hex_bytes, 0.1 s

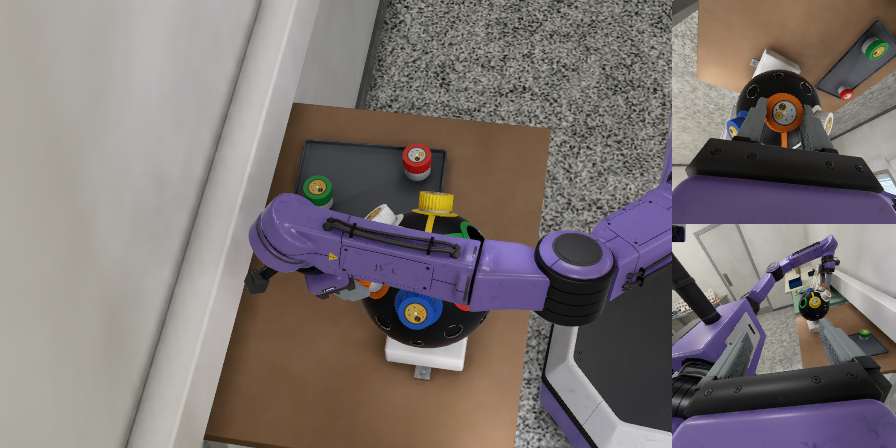R 234 1140 1341, -14 13 -98, -98 12 15, 94. L -93 1324 745, 31 92 23, -18 -18 97, 46. Base. Camera 1585, -7 85 53, 100 9 0

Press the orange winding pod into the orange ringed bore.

8008008008008008000007E18048448008008009CB800800800
